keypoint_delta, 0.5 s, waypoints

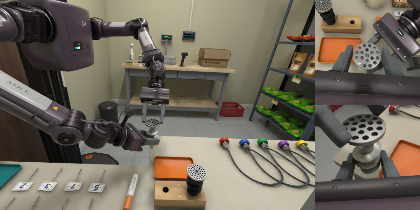R -4 349 466, 74 43 52, 58 -1 -81, 45. L -4 271 469, -5 66 -75, -100 0 7, 53. Camera 1220, 2 41 91, 100 -5 0

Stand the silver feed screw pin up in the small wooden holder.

R500499500505501492494501508 L500504500511500498491500500
